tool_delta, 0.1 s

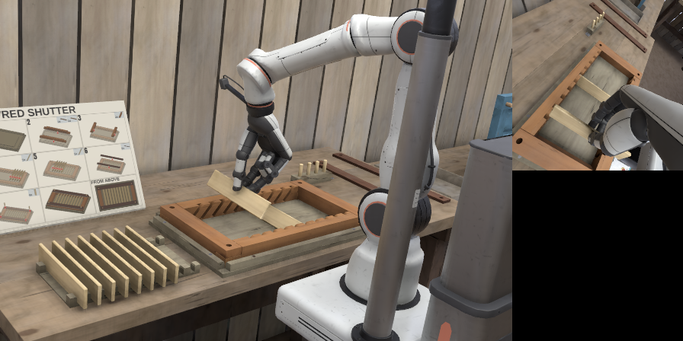R 31 576 1531, -34 90 -25, 70 43 57, 3, tips 21 54 177, 34 78 178, 9 79 178, -14 60 79, -31 60 72. Base. Camera 725, 4 33 94, 99 -11 0

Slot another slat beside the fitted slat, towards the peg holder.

R505548477505501501497t501511496i499495498m500494498r500500500l501500500 B500500500
